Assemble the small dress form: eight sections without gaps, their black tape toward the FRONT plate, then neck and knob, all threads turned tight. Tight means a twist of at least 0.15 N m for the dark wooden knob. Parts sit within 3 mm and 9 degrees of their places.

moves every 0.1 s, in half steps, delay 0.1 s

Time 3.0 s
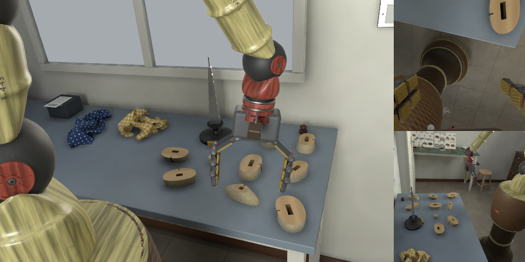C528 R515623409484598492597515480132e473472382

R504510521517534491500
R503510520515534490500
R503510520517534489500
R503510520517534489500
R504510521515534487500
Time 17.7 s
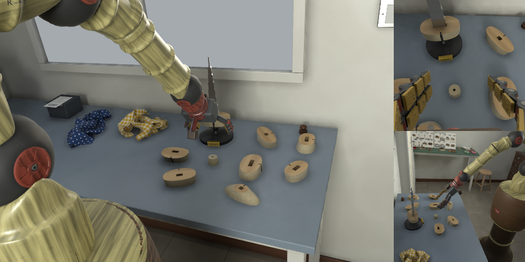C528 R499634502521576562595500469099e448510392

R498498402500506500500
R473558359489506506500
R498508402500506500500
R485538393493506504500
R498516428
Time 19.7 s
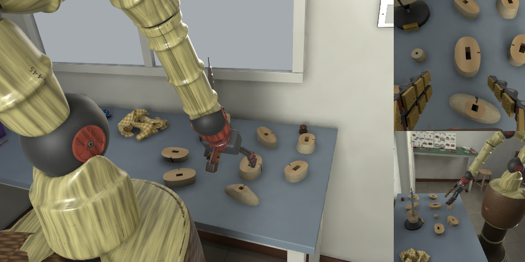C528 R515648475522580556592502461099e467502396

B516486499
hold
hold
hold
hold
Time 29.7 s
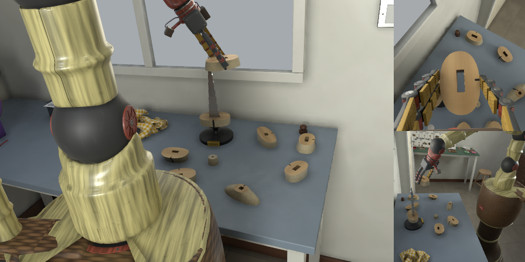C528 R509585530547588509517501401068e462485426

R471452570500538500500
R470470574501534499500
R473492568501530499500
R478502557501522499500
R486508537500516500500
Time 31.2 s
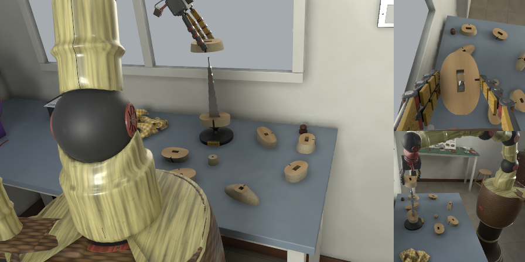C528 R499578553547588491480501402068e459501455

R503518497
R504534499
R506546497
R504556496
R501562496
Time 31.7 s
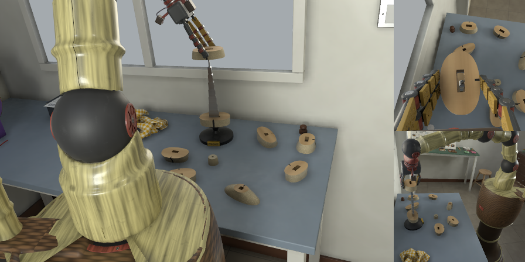C528 R500587553547588491480500402068e460505456

R501566496
R501572496
R503580497
R503588497
R501588499
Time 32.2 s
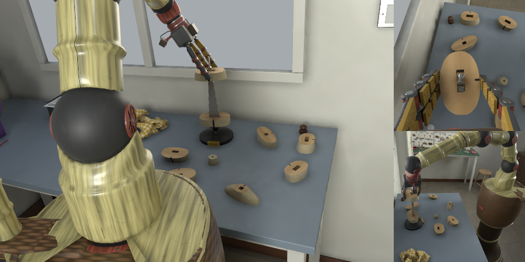C528 R500606553547588490480500402068e460511459

R501588499503498500500
R500586497
R500586497
R501582496
R503574497
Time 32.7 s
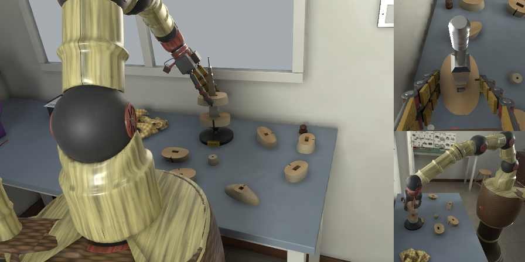C528 R499630553547588491480501402068e460522464

R501554496
R501534496
R501516496
Re500530508
R500498497
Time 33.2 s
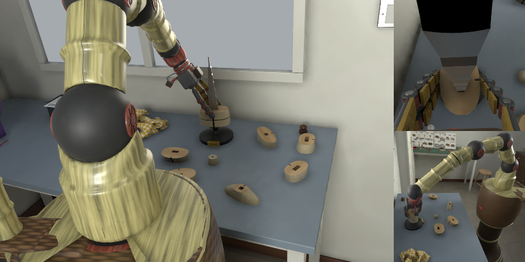C528 R500642553547588492481501402068e461529467

hold
hold
R503500497499500499525
R503502497
hold
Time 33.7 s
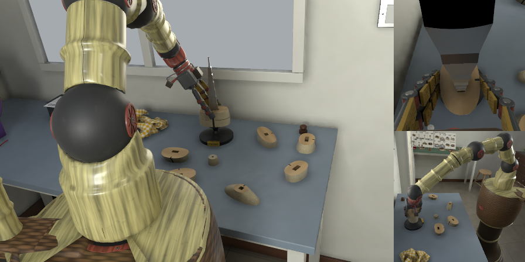C528 R500642553547588491480501402068e460531467

hold
hold
hold
hold
hold
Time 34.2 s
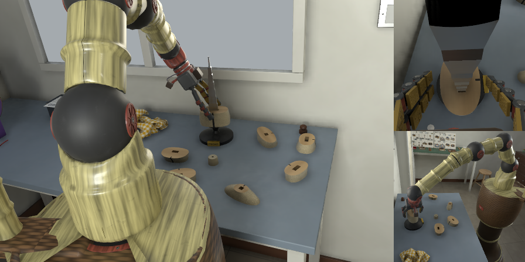C528 R500643553548588491480501402094e460531467

hold
hold
hold
R503496497
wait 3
R494484497
R486472497500498500500
R470454496501488499500
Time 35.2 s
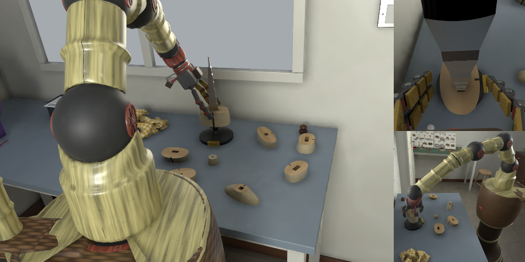C528 R499641553548588491481501402093e460531467

R459448491503480497500
R456448482503470494500e470456465
R461462471501466496500e475462456
R471476458500464494500
R481482451501462496500
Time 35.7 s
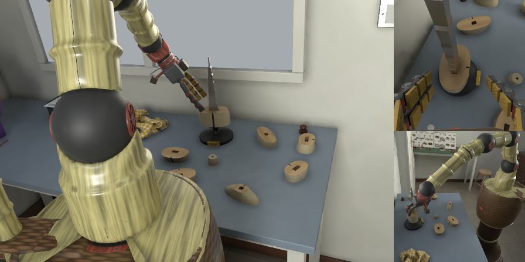C528 R489631549551586505504503400093e454518457

R493492438500462497500
R509496431499464499500
R531504425497464497500
R554508427496464499500
R575514437496466499500
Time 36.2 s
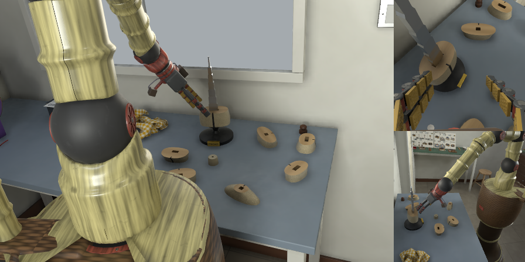C528 R491630532550584522538502407093e454505439

R593516451494468497500
R600518460494470497500
R603518466497472497500
R604518470500474497500
R604518470500474497500
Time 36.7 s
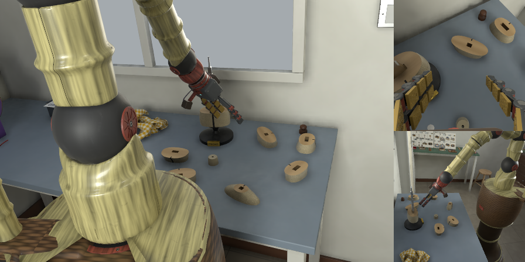C528 R515636522544584533562498422093e466501430

R604518470501474496500
R603516469504474496500
R603516466507474496500
R603516466508474497500
R603516466511474497500
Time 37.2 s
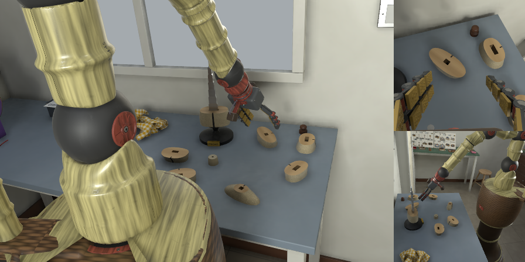C528 R543641514536582545579498439093e481506424

R600516469513476498500e559550471
R596518470514478500500
R592516478516478498500e573540490
R576518485513482498500
R559518494511488500500
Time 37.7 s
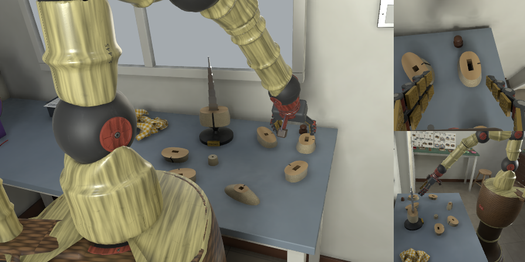C528 R568646508525576560591503458093e497516418

R534518502507494501500
R517512505504498499500
R506502506
R499498501
R497496497500500500500
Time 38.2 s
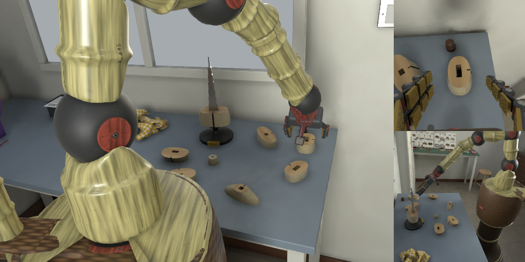C528 R575650509522573565593505463093e506523418

R497498497
hold
hold
hold
R496494499
R494494500
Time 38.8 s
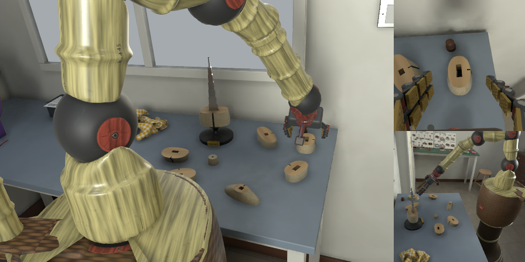C528 R575651509522573565593505463093e506523418

hold
hold
hold
R502508507500498500500
R506522517500496500500
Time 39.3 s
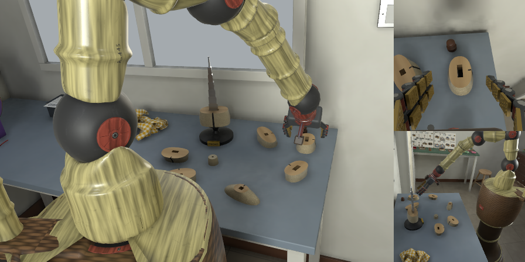C528 R575650509522573565593505463093e505523418

R509536528
R512538534501498499500
R509538534
R507530530501500499460
R505522524500500500460
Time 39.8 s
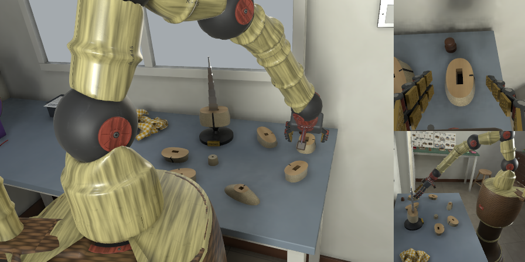C528 R578660516520573565594505465093e510533424

R503516517501500499460
R502506507
hold
R499494499500500500460
R499496499500500500460
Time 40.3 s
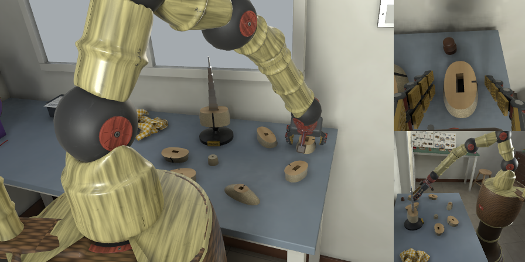C528 R579664520520573565594505465086e511538427

R499496499500500500460
hold
hold
hold
R496482499
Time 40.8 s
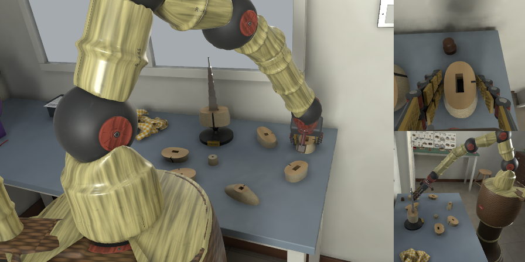C528 R579664520520573565594505465061e511538427

R494466500500502500500
R487440502500506500500
R476422505500512500500
R458408512500522500500
R439406516499532499500
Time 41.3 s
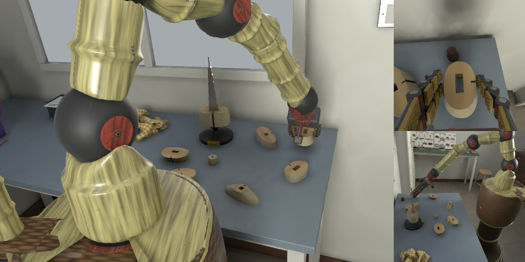C528 R577654521523573565592506461060e507529425

R431406522499536499500
R428408525499538501500
R430412526499538501500
R431412528499538501500e437450511
R430412529499538499500
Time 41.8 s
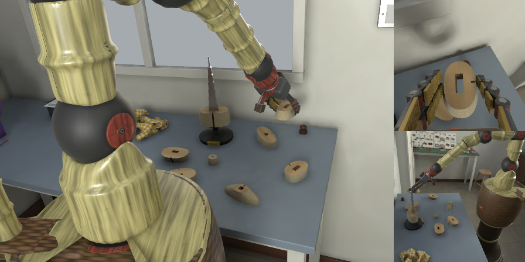C528 R560631526542573554575505434060e486513423

R427412529499538499500
R425414531500538500500
R427412532500540500500
R427414529499540501500
R427414529499540501500e464486540
